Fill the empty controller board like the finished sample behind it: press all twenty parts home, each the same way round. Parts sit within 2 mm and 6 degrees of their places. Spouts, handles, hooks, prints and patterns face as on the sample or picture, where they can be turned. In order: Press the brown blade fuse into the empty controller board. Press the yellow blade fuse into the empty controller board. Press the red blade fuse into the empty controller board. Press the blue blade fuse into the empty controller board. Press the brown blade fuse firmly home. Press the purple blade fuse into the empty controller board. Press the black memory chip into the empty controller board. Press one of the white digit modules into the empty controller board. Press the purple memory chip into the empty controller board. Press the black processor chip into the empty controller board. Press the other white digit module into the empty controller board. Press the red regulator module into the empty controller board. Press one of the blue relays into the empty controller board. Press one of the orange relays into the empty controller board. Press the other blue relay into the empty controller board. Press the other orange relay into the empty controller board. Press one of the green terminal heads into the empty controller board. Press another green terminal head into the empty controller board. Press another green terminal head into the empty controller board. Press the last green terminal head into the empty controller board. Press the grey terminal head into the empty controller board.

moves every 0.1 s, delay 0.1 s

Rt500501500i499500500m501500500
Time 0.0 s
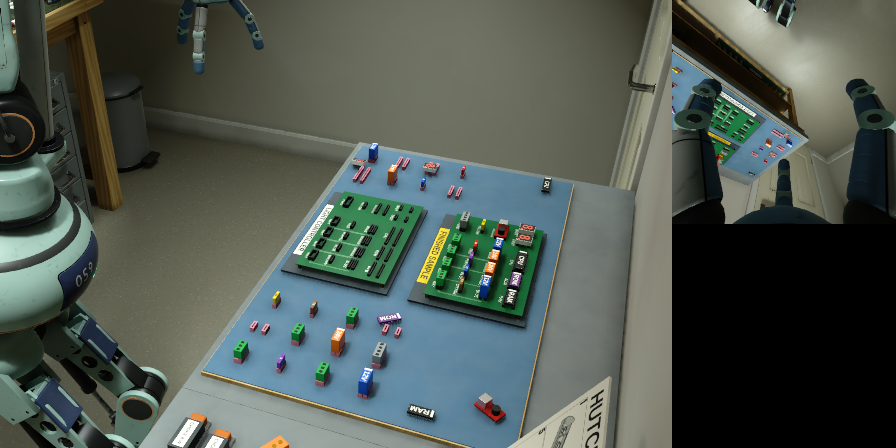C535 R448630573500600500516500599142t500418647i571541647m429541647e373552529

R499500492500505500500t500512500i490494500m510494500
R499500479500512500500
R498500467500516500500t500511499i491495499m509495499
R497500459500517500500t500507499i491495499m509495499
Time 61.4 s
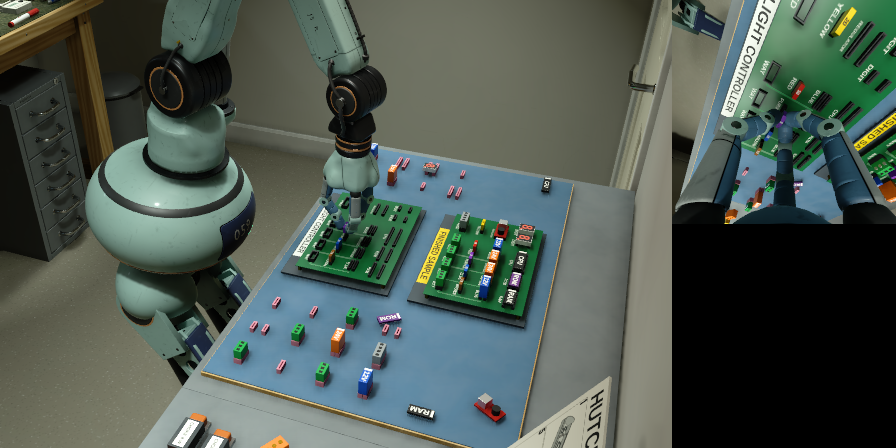C535 R508693527497600501594504467004t500488647i507506646m493506646e468560555

R500501500
R500503500
R500504500
R500504500
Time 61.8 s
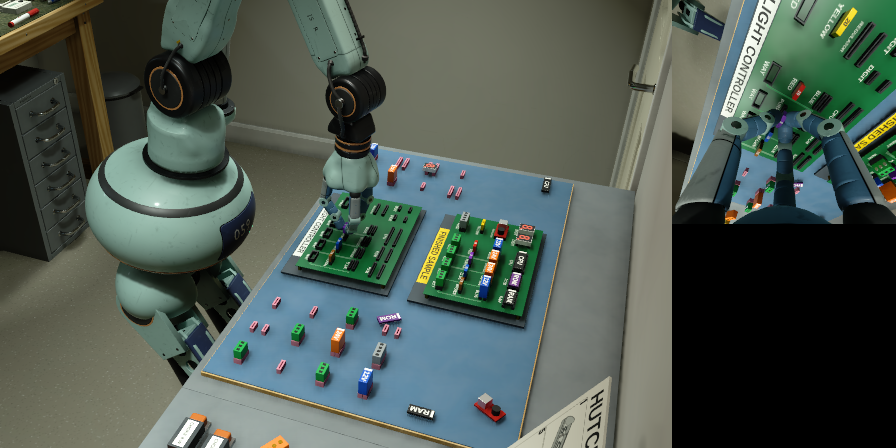C535 R507694527497600502594504467004t500488647i507506646m493506646e468560555

R500503500
hold
hold
R500503500t500515492i485490490m514490490
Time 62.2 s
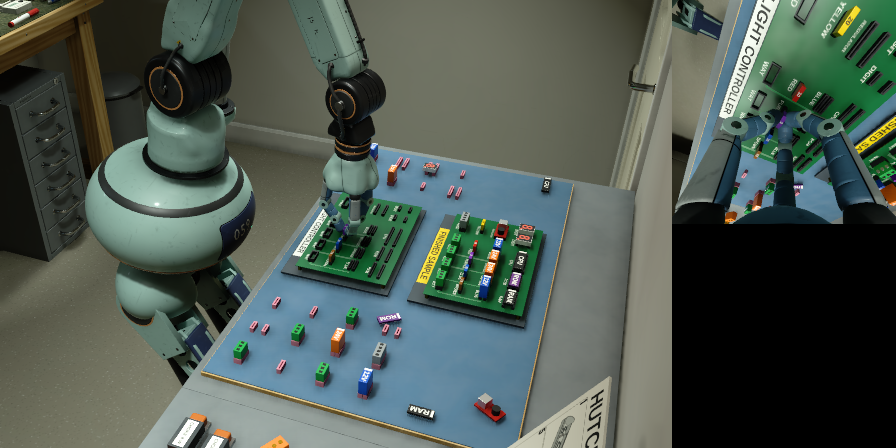C535 R508695527497600501594503467003t500489647i507506646m493506646e469560555

R500505500t500527483i472482475m528482476
R500508500t500537470i462476456m537477457
R500510500
R501513500m536477458
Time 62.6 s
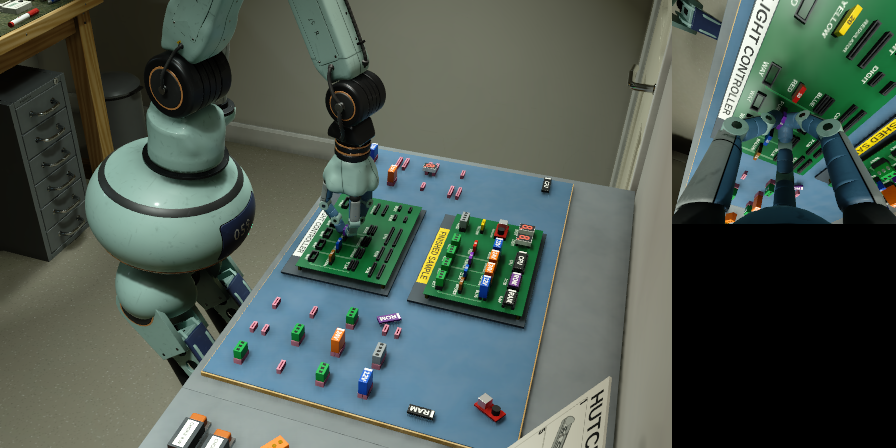C535 R507695527497600501594503467000t500490646i505505645m496505644e470561554

R501515500t500535472i463477458m535477459
R501512499
hold
R500511499500500501500
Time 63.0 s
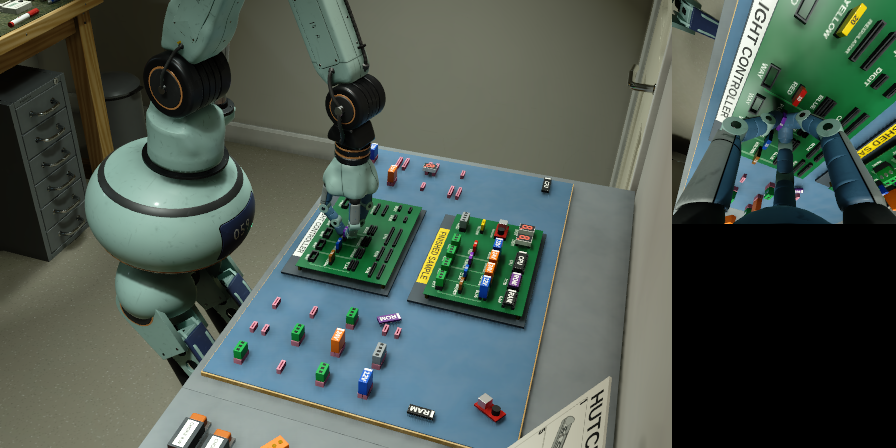C535 R507697527497600502594503467000t500490646i505504644m496504643e471561553

hold
hold
R500504499t500528481i470481472m529481472
R500498499t500510495i488493493m512493493
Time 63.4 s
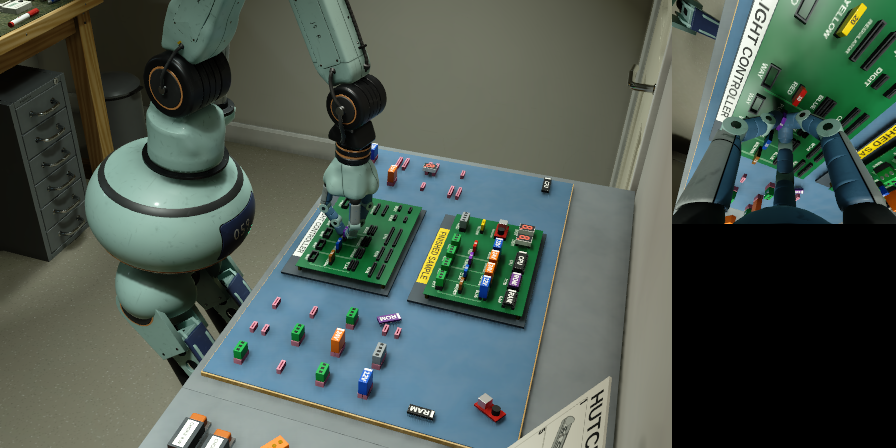C535 R508697527496600502594504467000t500490646i505504644m496504643e471561553

R501497499t500499500i501500500m499500500
Rt500497499i502501499m498501499
R500499500t500496499i503502499m496502499
Rt500493499i507503500m492503500
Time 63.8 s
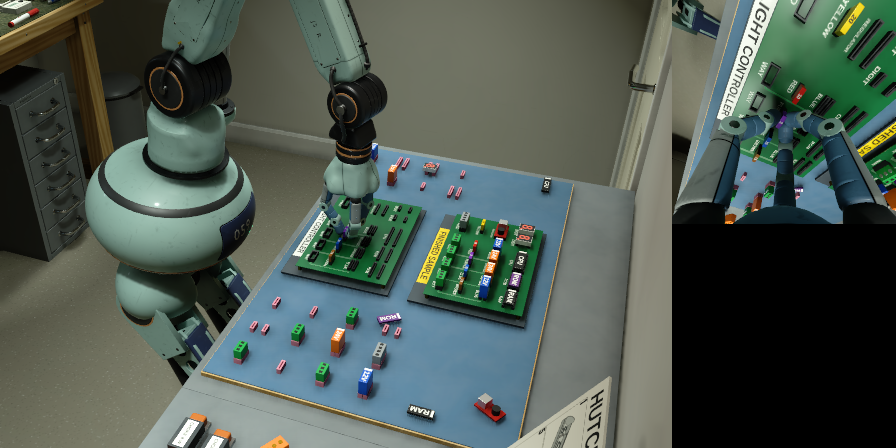C535 R508696527496600502594504467005t500487647i507506645m494506645e470561554

Rt500492500i508503501m491503501
Rt500495501i507503502m492503502
Rt500499501m495502502
R500499500i503501501
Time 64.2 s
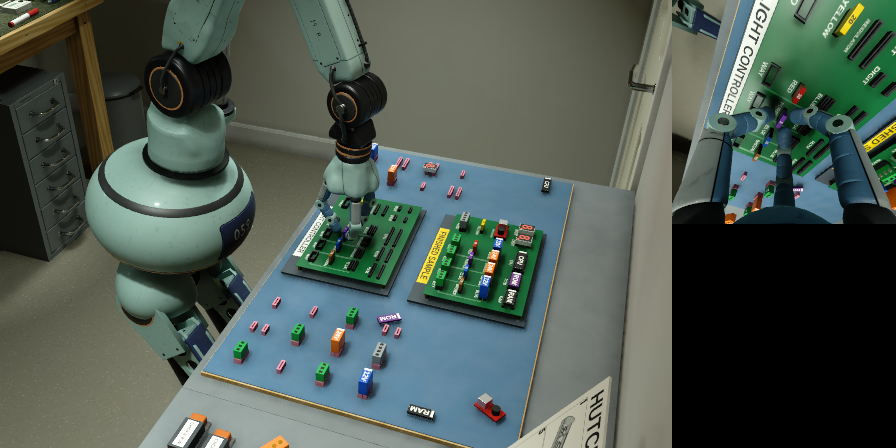C535 R508696527496600502594504467021t500479646i515509645m486509645e470561554

R500494500
R500490500
R500493500
R500497500
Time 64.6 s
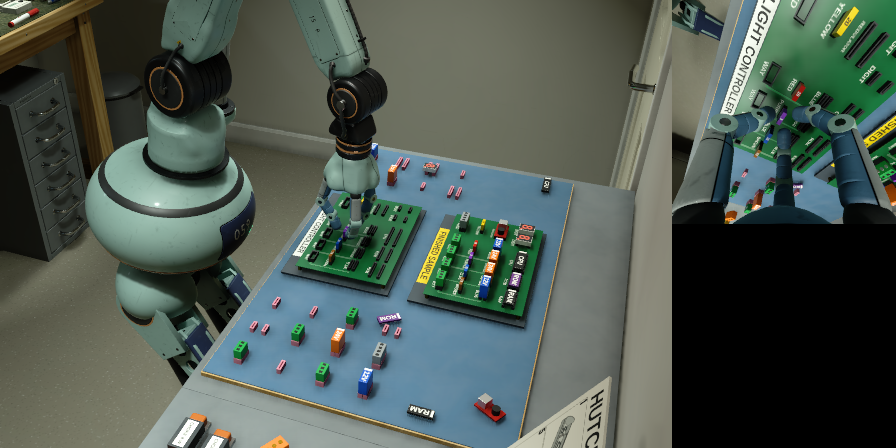C535 R508694527496600502594504467023t500480647i517510646m483510646e468560555

hold
hold
R499499500500500499500t500505500i496498500m504498500
R498497500499500498500
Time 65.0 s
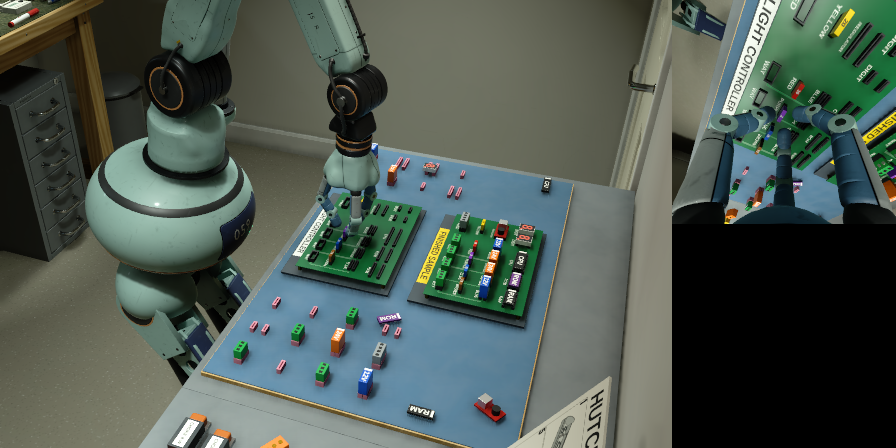C535 R508693527496600502594504467024t500480647i517510646m483510646e468560555

R498498501499500497500t500505500i496498500m504497500
R498500501t500505500i496497500m504497500
R499500501499500499500t500505500i496497500m504497500
R500500500t500505500i496497500m504498500
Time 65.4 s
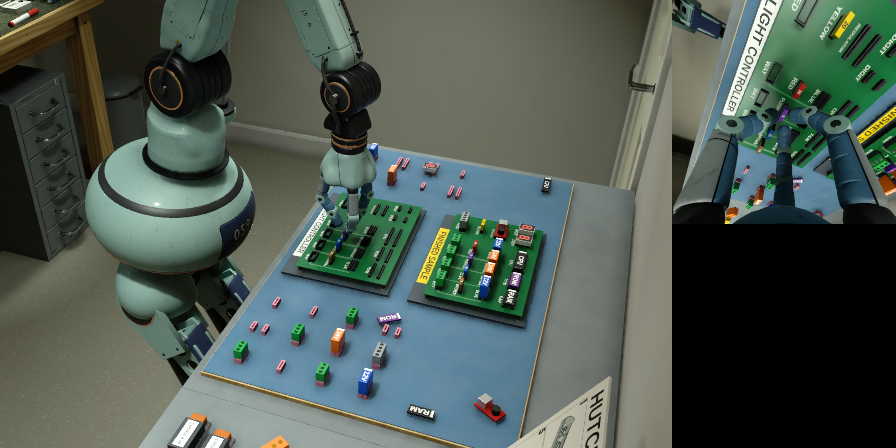C535 R507692527499600501594501467013t500486647i513508647m487507647e466559557

R500504500t500505500i495498500m504498500
R500508500t500505500i495498500m504497500
R500509500t500505500i495498500m504497500
R499511501i495497500m503499501
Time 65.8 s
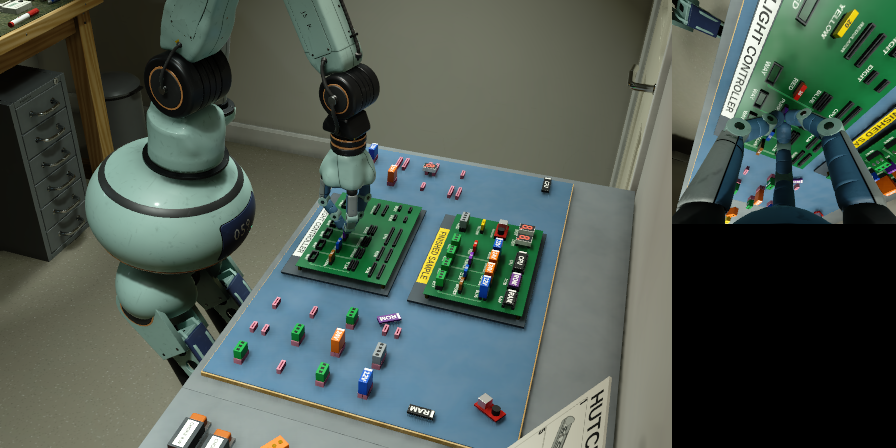C535 R507693527500600499594500467001t500492647i508505647m493504646e466559556

R499512501i499499499
R499512502t500504498i496497498m499501501
Rt500518489i479487484m516491489
Rt500531478i464479467m530483473
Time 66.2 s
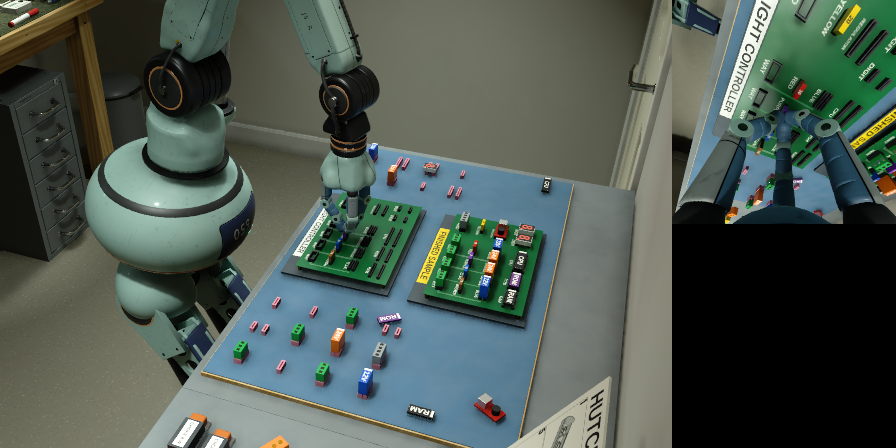C535 R507694526500600499594499467000t500492648i508505648m495503645e467559556

Rt500538468i458475450m538478458
Rt500536469m537478460
R499509500
R499501500i461474452
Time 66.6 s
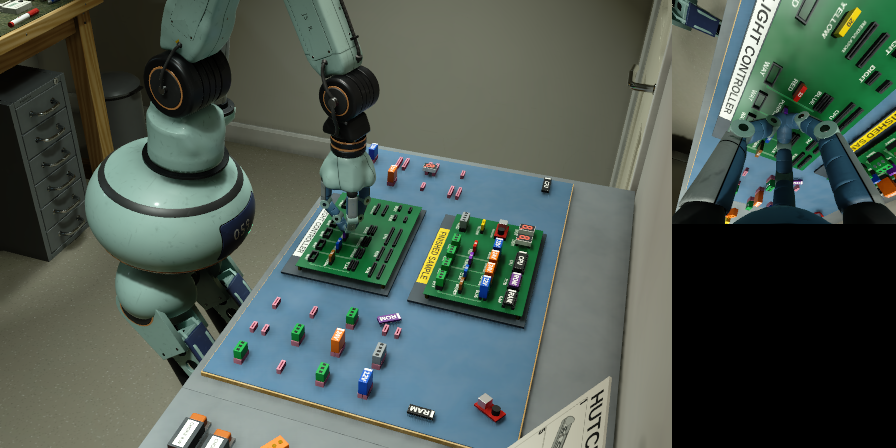C535 R507694527500600499594500467000t500496646i504505646m495503643e467559556

R500493498501502500500t500534471i461475453m537478461
R503489483501511500500t500524481i470480469m528484475
R507489467500521500500t500502495i493493491m506496495
R510494455500528500500t500485501i512505500m488507503
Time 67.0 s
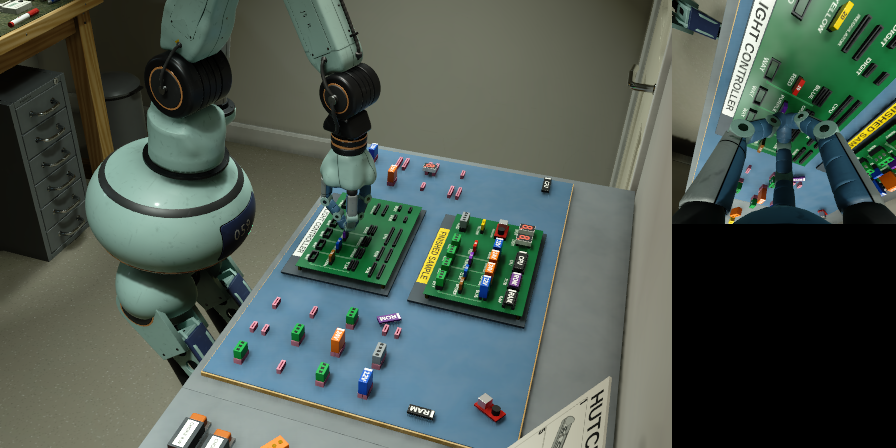C535 R508691524500600500592500461000t500496646i504505646m495503643e466559556

R512498450500530500500t500484501i514507501m486509504
R512500448500530500500m487509504
R512501449499530500500
R512500448499530500500
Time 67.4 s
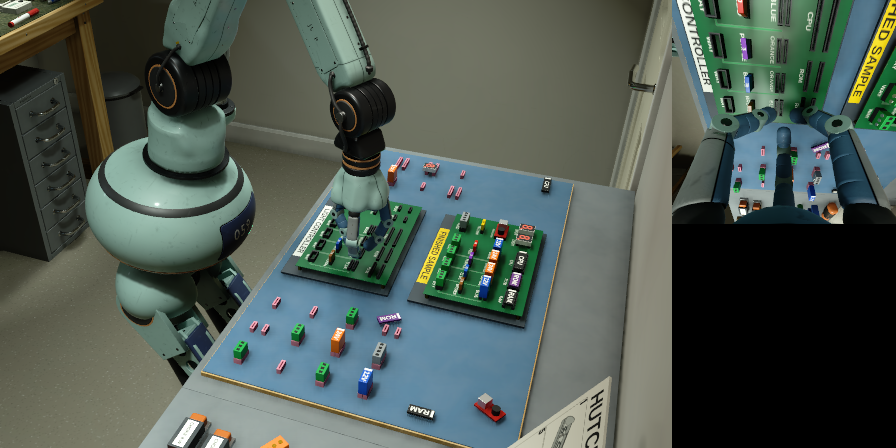C535 R512690503500600501567501426022t500480647i516509646m484509646e471563546

R513500449499530500500
R512500449499530500500
R512500449499530500500
R512500448499530500500
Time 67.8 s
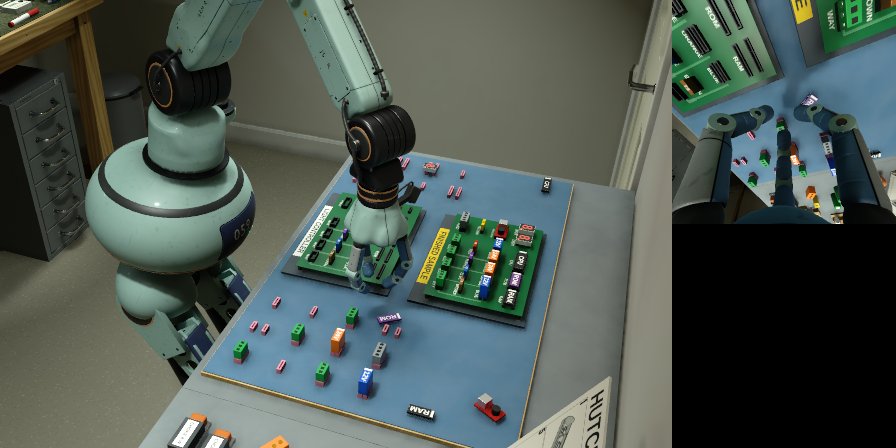C535 R517690481500600501527501404028t500478647i519511647m481511647e476571534

R512501449499529500500
R512501449499530500500
R512500448499530500500
R512500448499530500500
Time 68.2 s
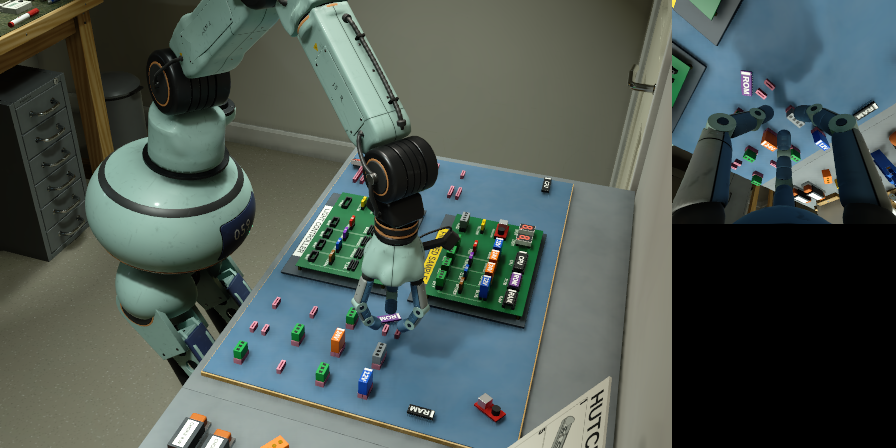C535 R522690458500600501482501402028t500478647i519511647m481511647e480583521

R512502448499530500500
R512508452499530500500
R511514456499529499500
R508519472499523499500
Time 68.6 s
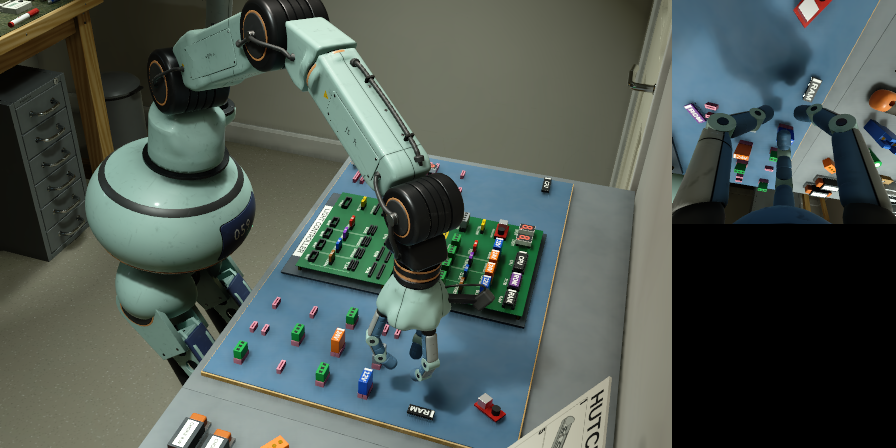C535 R527691437499600501441500419028t500478647i519511647m481511647e483602507

R504520488499515500500
R501512497499507500500
R500504500
hold
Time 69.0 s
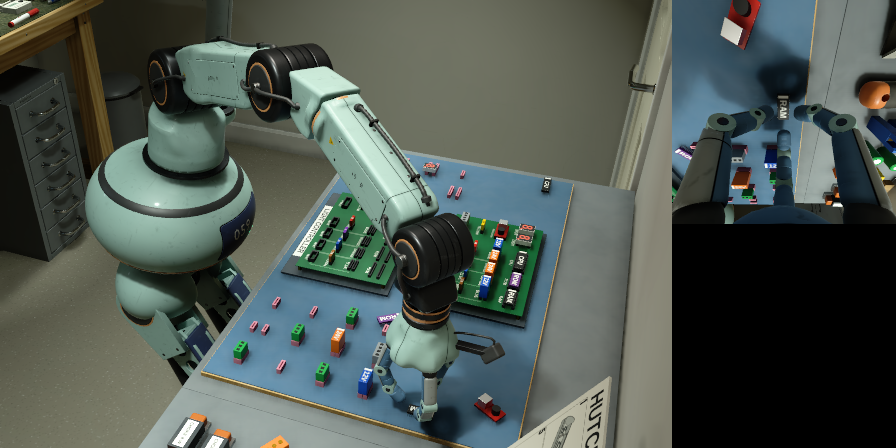C535 R529699429500600501423500436028t500478647i519511647m481511647e485615501

hold
R501504500
R501507501
R501508501500501500500
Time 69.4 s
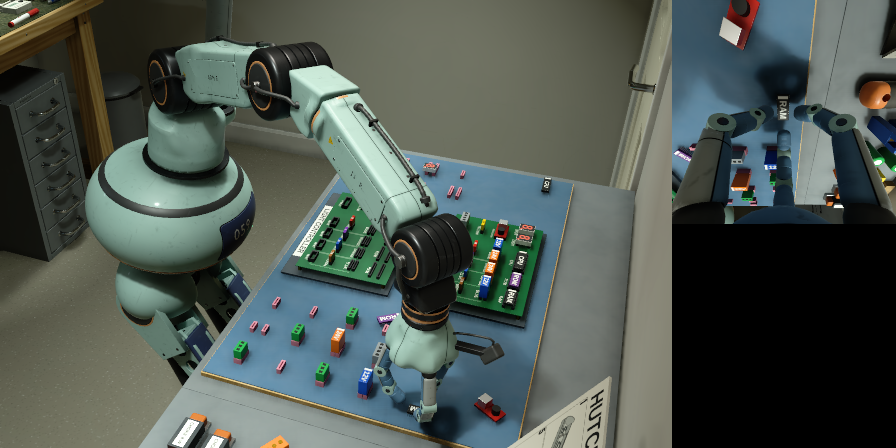C535 R529699429500600500423500436028t500478647i519511647m481511647e485615501

R500507500t500506500i495497500m505497500
R500505500
R500503500t500506500i495497500
Rt500506500i494497500m505497500
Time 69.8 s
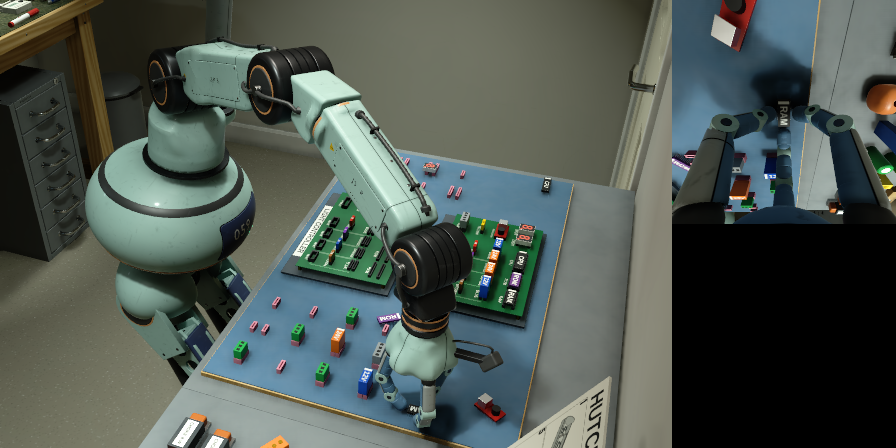C535 R529702429500600500422500437021t500482647i516509647m484509647e485616501

Rt500501499i498499499m501499499
Rt500504498i494496497m505497497
Rt500507496i491494494m509495495
hold
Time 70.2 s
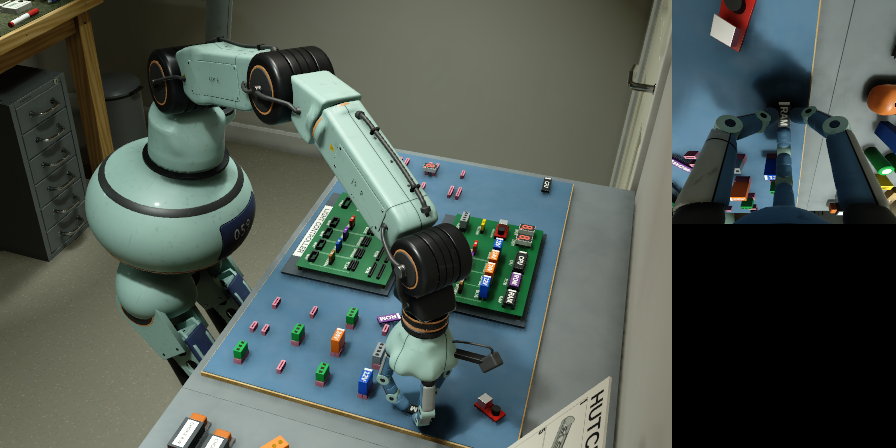C535 R529703429500600500422500437016t500484647i513508647m486508646e485616501

hold
R500497500
R500492502500498500500t500507497i492494495
R498483511500489500500m508496496
R497476523500479500500
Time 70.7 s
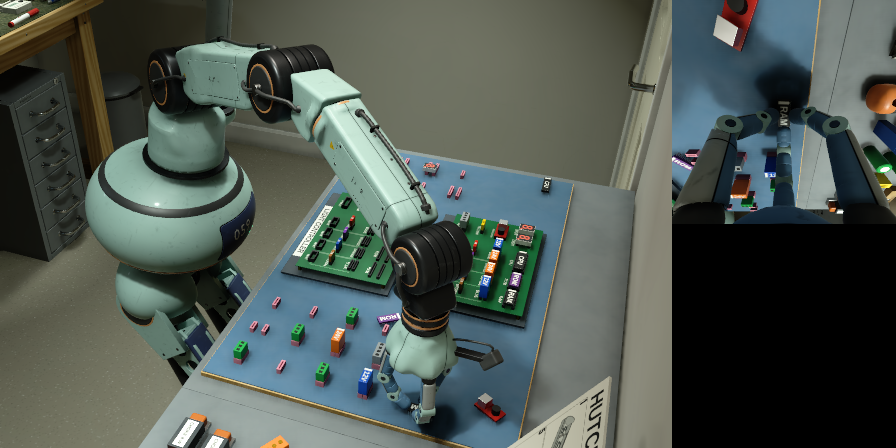C535 R529701430500600500423500436014t500485646i512508646m487507646e485615501

R495478536500473500500t500504498i494496497m506497497
R493485545500471500500t500502499
R494492539500477500500t500499503i502502504m498501504
R497497520501488500500i502502504
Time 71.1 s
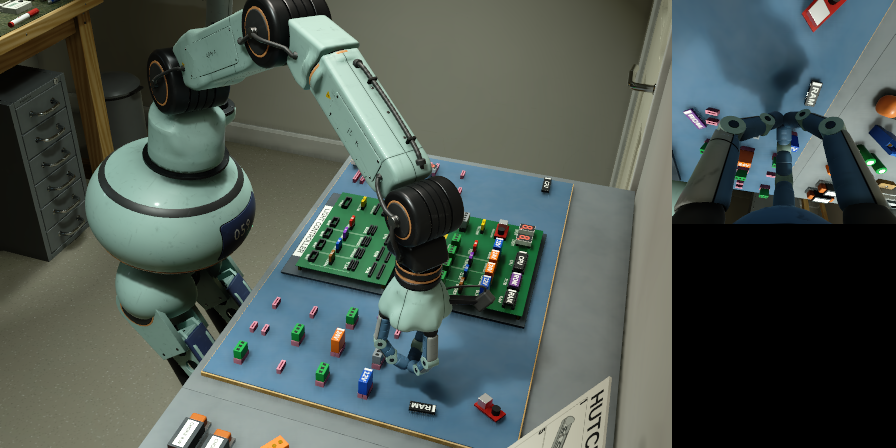C535 R527693443500600499451500413000t500491644i506503643m493504643e483595511

Rt500501502i500501503m500500503
Rt500504501i497499501m503498501
Rt500505500i496497500m505497500
Rt500501499i498499499m502499499
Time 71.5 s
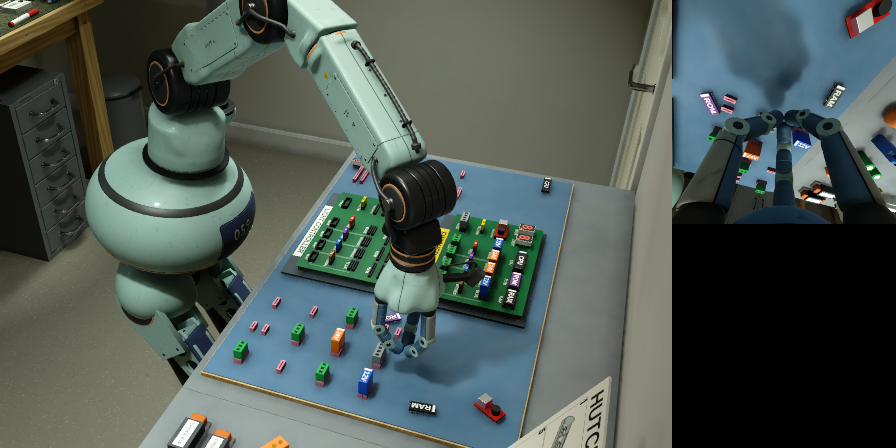C535 R526692448500600500461500408002t500491647i508505647m492505647e483591514

R500499498500502500500t500502498i497498498m503498498
R502496491500507500500t500497499i502501498m498501498
R503494483500512500500t500490500i508505500m492505500
R506497472500514500500t500487500i512507500m489507500
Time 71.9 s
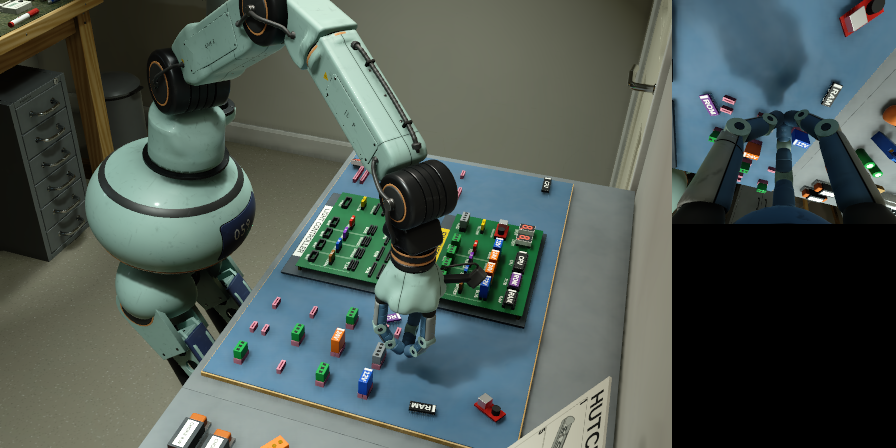C535 R527691447500600500457500410001t500491647i507504647m493504647e483592513

R507502466500515500500t500489500m490506500
R506513468500515500500
R504519476499513500500
R503520487499509500500
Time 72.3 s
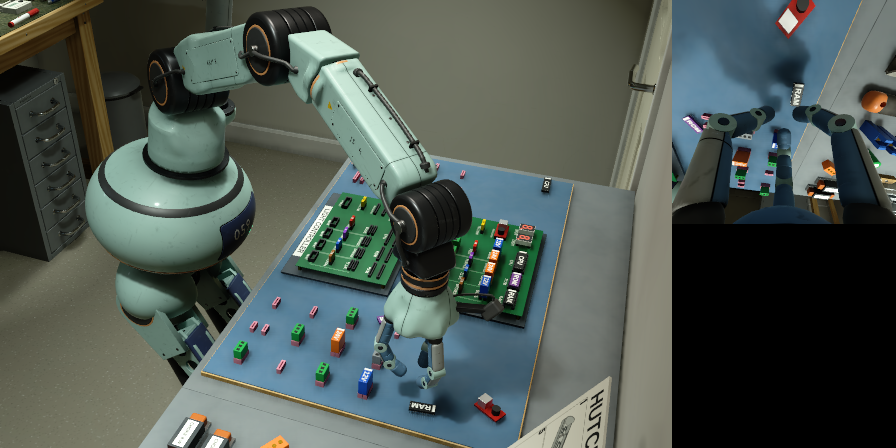C535 R529692434500600501438501421026t500478646i518511647m482510646e484606505

R501515496499505500500
R500508500
hold
hold
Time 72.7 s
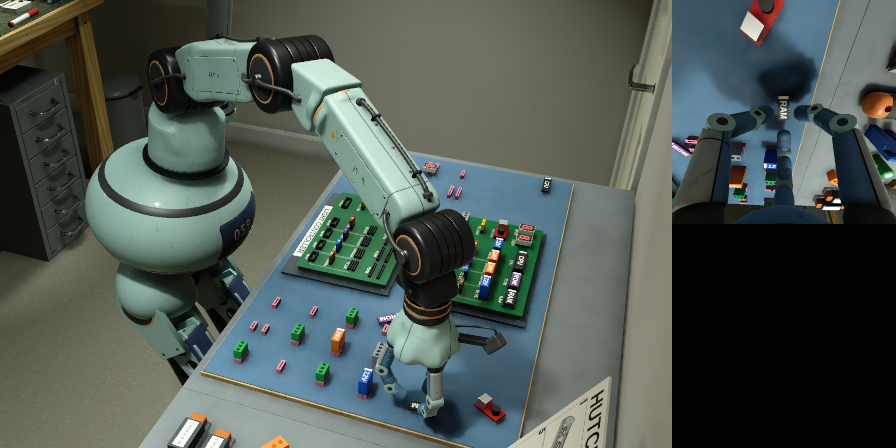C535 R530699431500600500431500428028t500478646i519511647m481511646e485612502

R500503501
R500507501
R500509500
R500508500t500505500i496497500m504498500
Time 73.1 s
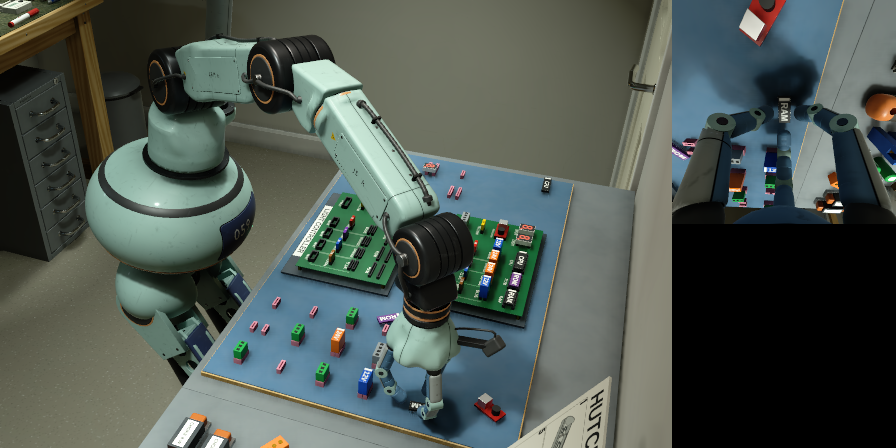C535 R529701431500600500431500427028t500478646i519511647m481511646e485612502

R500505500
R500503500t500505500i496497500
Rt500505500i495497500m504498500
Rt500505500i495498500m504498500
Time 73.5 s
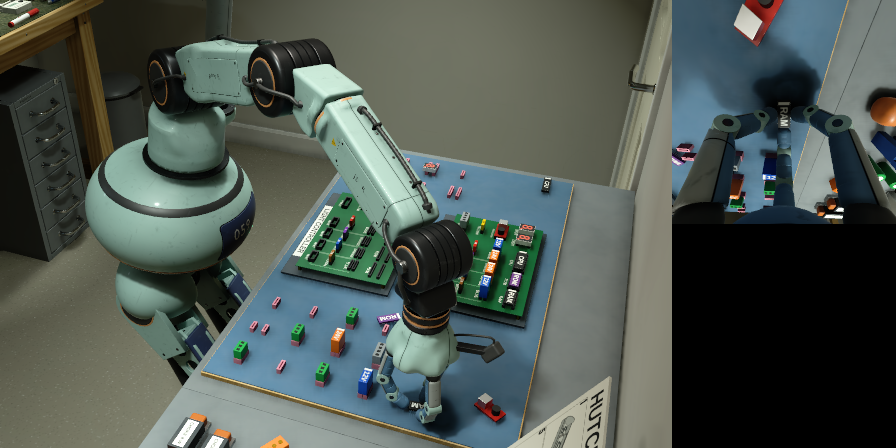C535 R529703431500600500431500427019t500483647i515508647m485509646e485614502

Rt500501500i499500500m500499500
Rt500503498i495497497m504497498
Rt500506496i491494494m508495495
Rt500508496i490493494m509495495
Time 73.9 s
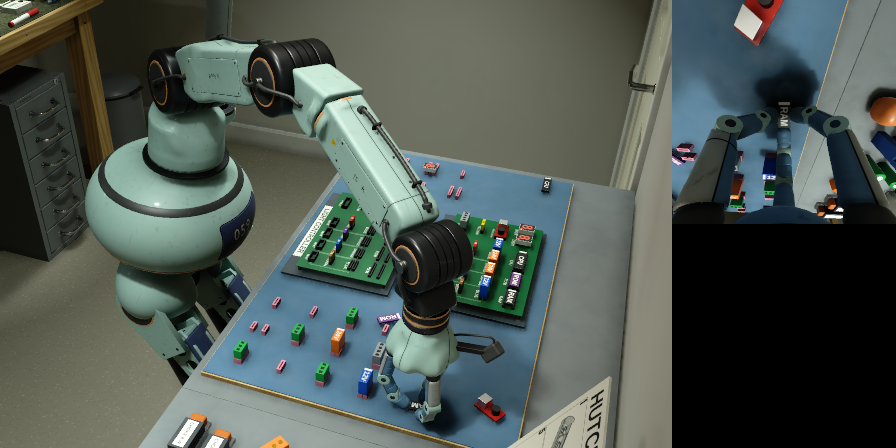C535 R529703431500600500431500427016t500484647i514508647m485508647e485613502

Ri491494495
R500496500
R500491502501498500500
R498483511501490500500
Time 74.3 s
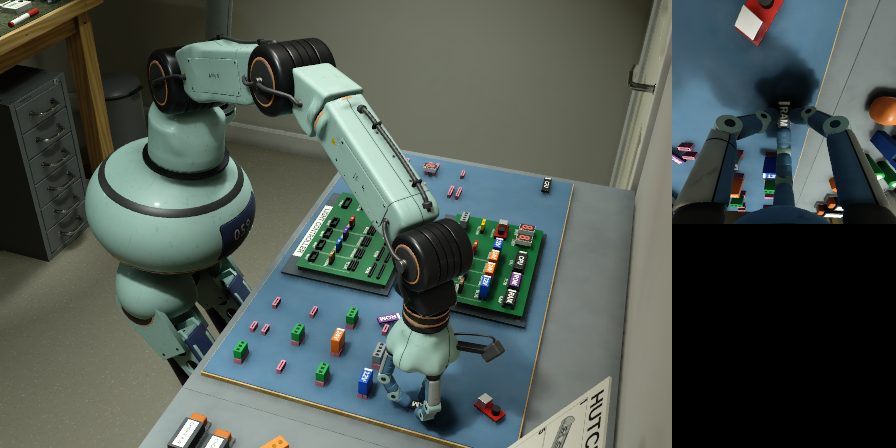C535 R529702431500600500431500427015t500485646i513508646m487508646e485613502

R496477522500481500500
R495478535500476500500
R493485544500474500500
R492492547500473500500
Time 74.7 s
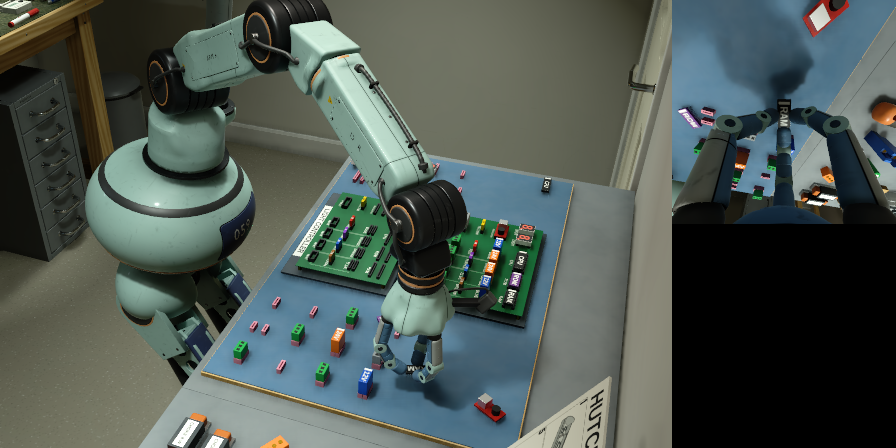C535 R528693442500600500455500411014t500485646i513508646m487508646e484600509

R492495548501472500500
R491497549501473500500i492493496
R492499549501474500500
R492500549501473501500
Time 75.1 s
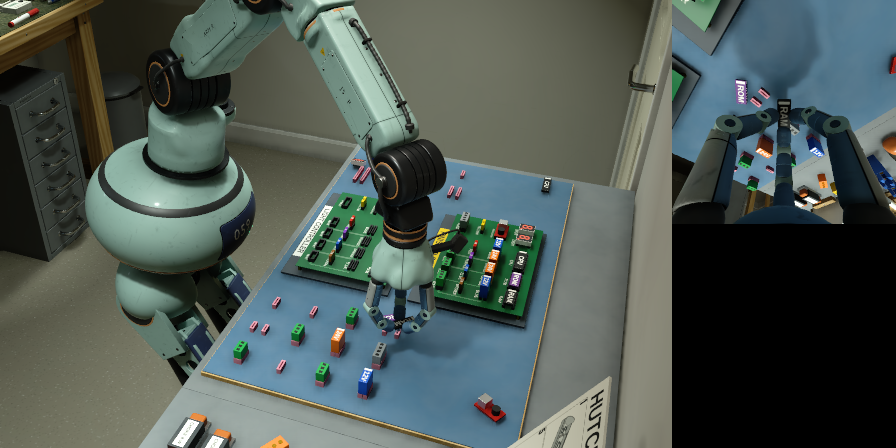C535 R524691463501600499494499400015t500485646i513508646m487508646e481583522

R492500548501473501500
R492501548501474500500
R492501548501474500500
R492502547500473500500
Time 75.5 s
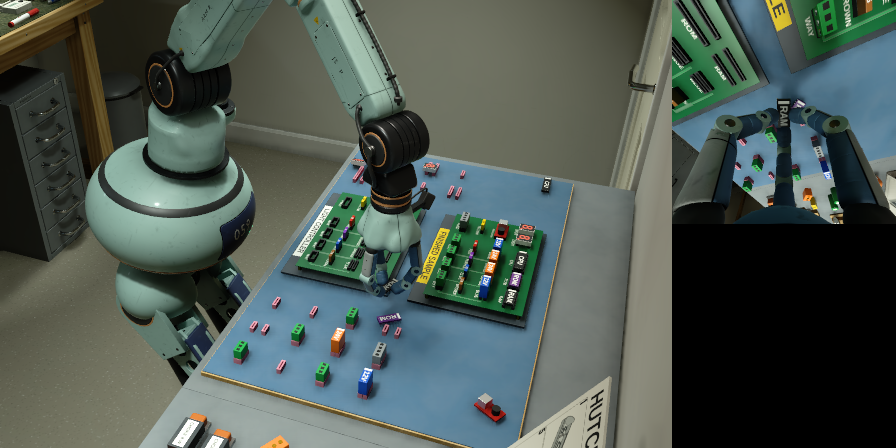C535 R521692485501600500534500406014t500485646i513507647m487508645e478573534

R493504542500474500500
R495508529501480501500
R498510515501487501500
R500507505
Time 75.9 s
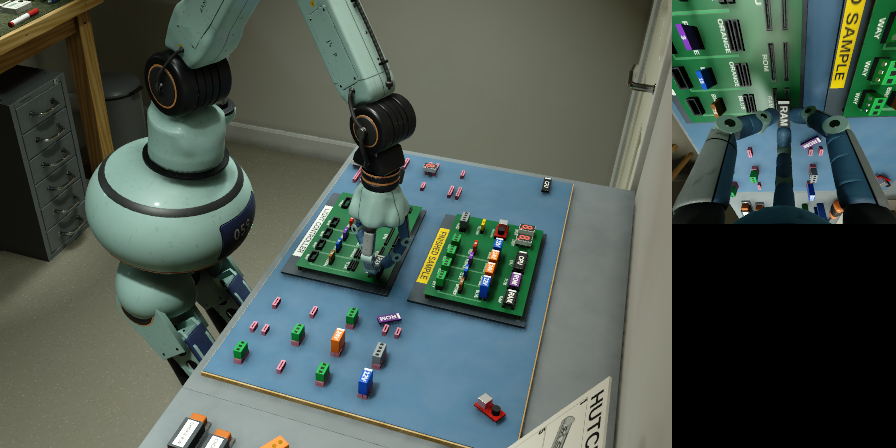C535 R519694500500600500563500423014t500485646i513507647m487508645e476567542

R500503501
hold
R499500500500500500500
Ri491493495m506497497
R500500500
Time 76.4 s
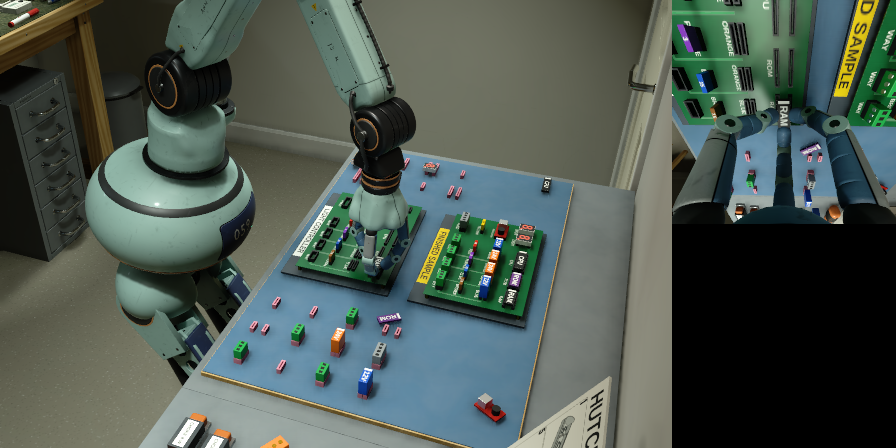C535 R519695501500600500566500424014t500485646i513507647m487508645e477568542

R500501499501501500500
R500502499
R500504499500501500500
R500504500
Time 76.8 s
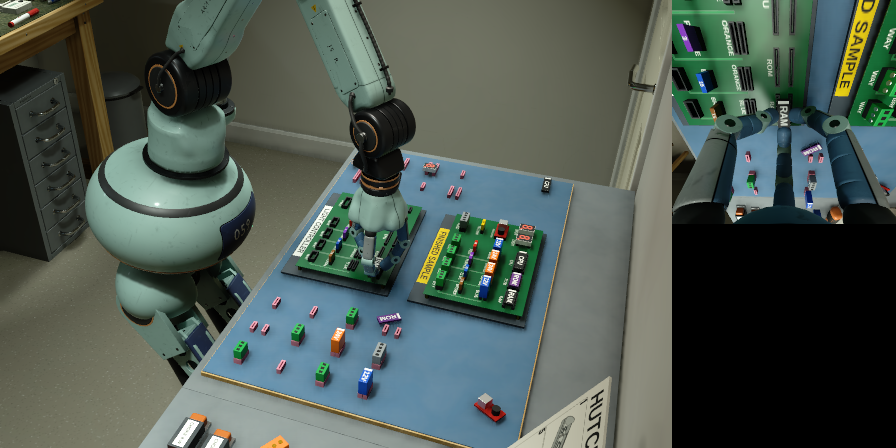C535 R518696501500600501565501424015t500485646i513507647m487508645e477568542

R500503500
Rt500505498i494494496m505497498
Rt500502499i498498499m502499499
Rt500499500i501501500m499501500
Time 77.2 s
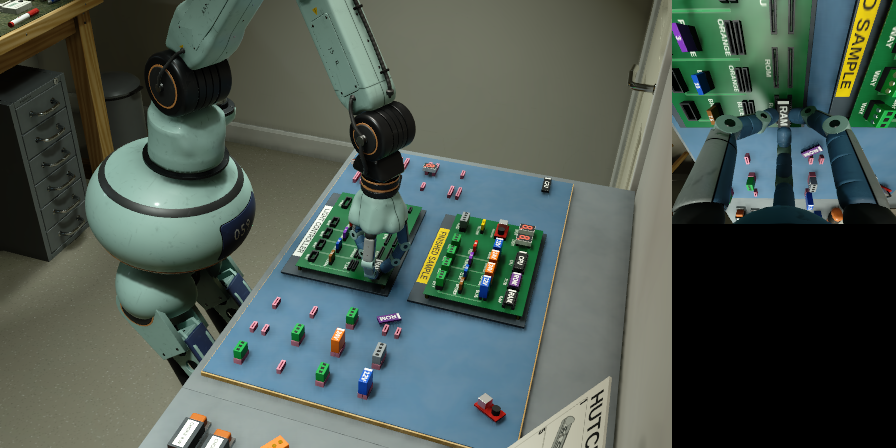C535 R519697500500600500565500424014t500485646i513507646m487508645e477569541

Rt500497500i503502501m497502500
Rm497502500
Ri503502501
Rt500499500i503502500m499500500
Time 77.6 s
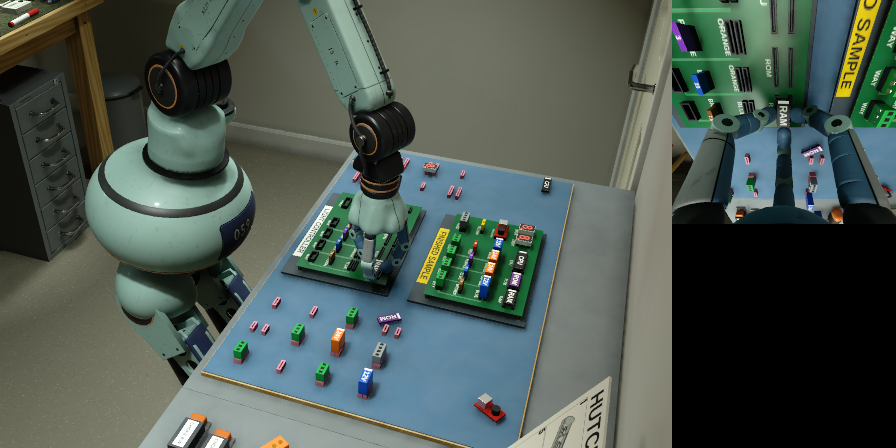C535 R519697500500600500565500424020t500482647i515508647m485509646e477569541

Rt500499500m499500501
Rt500499500
R500496500t500499500m499501501
R500493501t500505500i495498500m504498500
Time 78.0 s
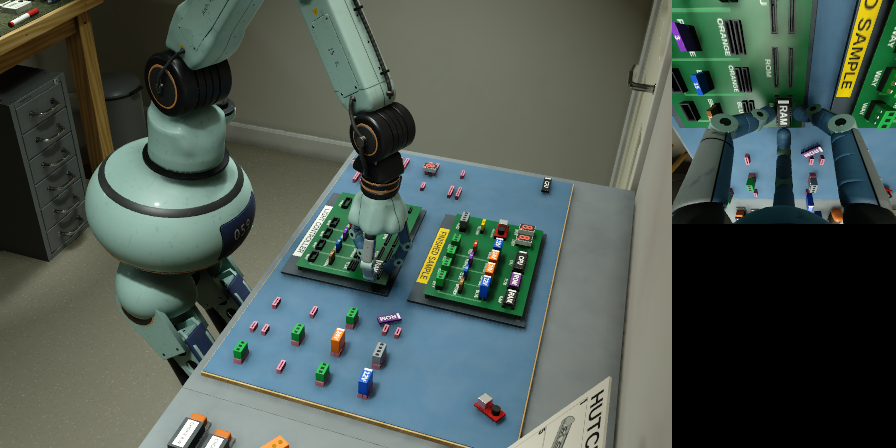C535 R519697500500600500565500424024t500480647i518510647m483510647e477569541

R500492502t500505500
R501494503t500505500i495497500m505497500
R502496506t500505500i495497500m504497500
R503499508t500505500i495497500m504497500
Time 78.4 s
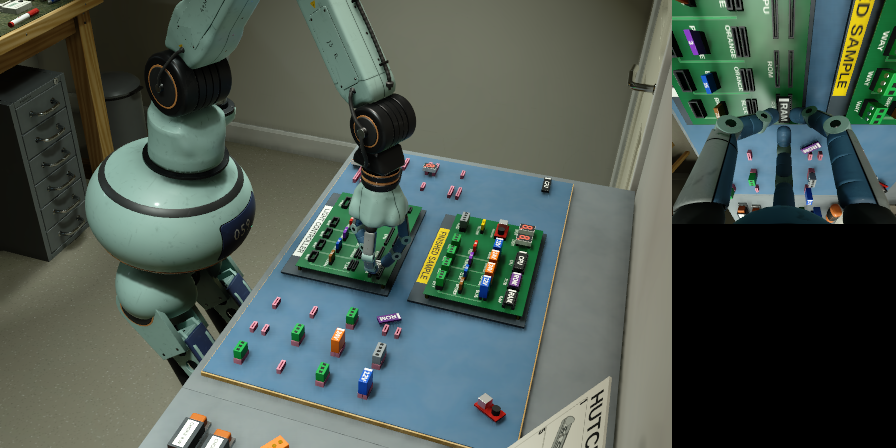C535 R519694501500600500565500424014t500485647i513508647m487508647e476567543

Rt500505500i495497500m505497500
Rt500505500i495497500m505498500
Rt500505500i495497500m505498500
Rt500505500i495497500m505497500
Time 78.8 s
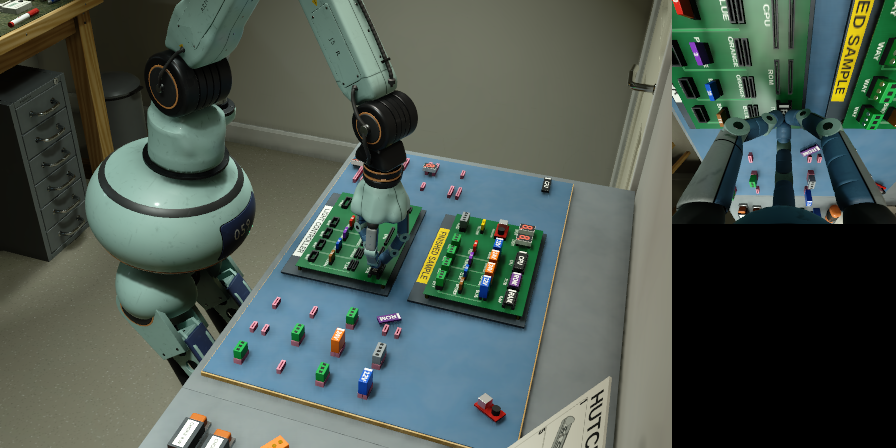C535 R519694503500600500565500424002t500492647i508505647m492505647e476567544

Rt500503498i495497497m504497497
Rt500505498i493496496m507496497
R500501500t500506497m507496496
R500505500i493496497
R500510500
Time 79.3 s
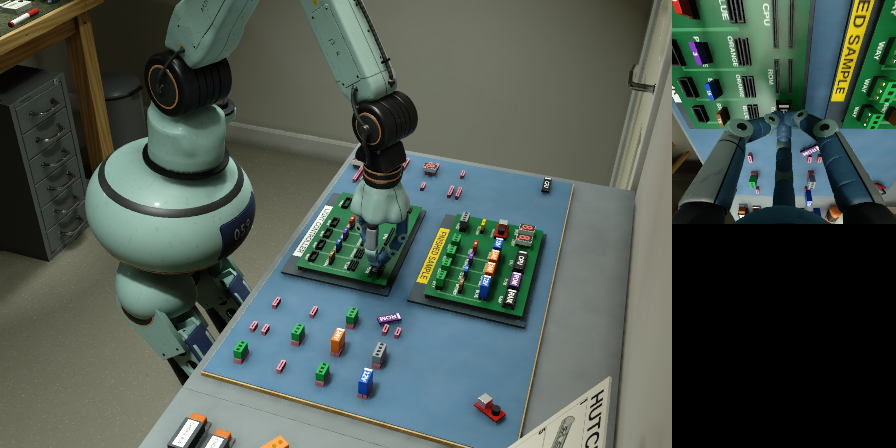C535 R519694503500600500565500424000t500493647i506504648m494504647e476567544

R500512500t500505498
R499515501t500507497i492495496m508496496
R499516501i491495495m509495495
R499518501
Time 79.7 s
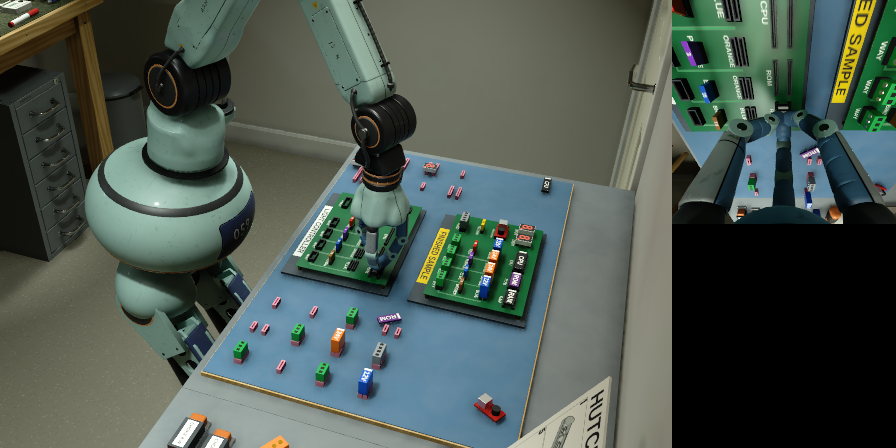C535 R520695503501600500565499424000t500493647i506503647m493503647e477568543

hold
Rt500507497
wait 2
R500505500
R501494498
R506489487500499500500
R512488474500497500500
